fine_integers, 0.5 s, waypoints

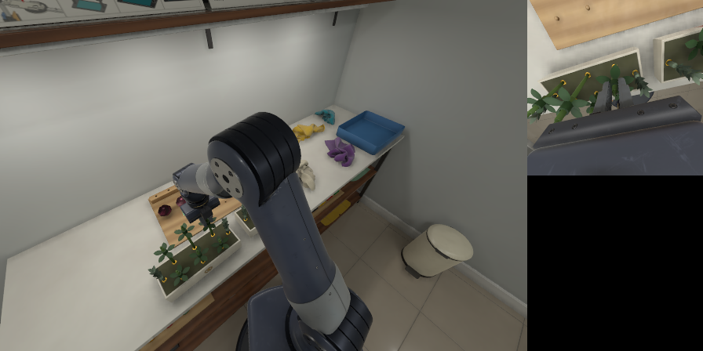R 398 304 162, 0 -1 -100, 57 -82 0, 15. Base. Camera 21 146 774, 69 -8 -72, -11 -99 0
39813,30411,16243,29925,9360,-95,1481,0,0,0

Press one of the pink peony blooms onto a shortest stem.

39816,30443,16259,29917,9356,-109,2832,10,-10,0
